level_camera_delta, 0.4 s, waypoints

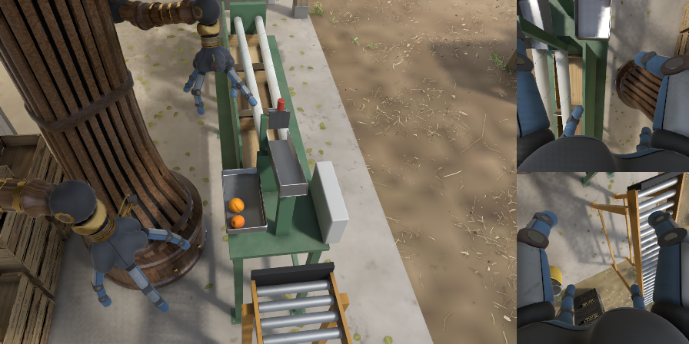R -242 888 393, 31 95 -7, 53 -23 -82, 195, tips 0 -110 179, 109 0 179, 0 109 179, -109 0 179. L -105 870 992, 10 93 -34, -59 -22 -77, 143, tips 0 85 179, 146 0 157, 0 -77 179, -146 0 157. Camera 1221, 2 78 62, 100 -3 0

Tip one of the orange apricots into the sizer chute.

R510580560497499488500m500500500 L500510410497503504470t500487500i500500500m500519500r500500500
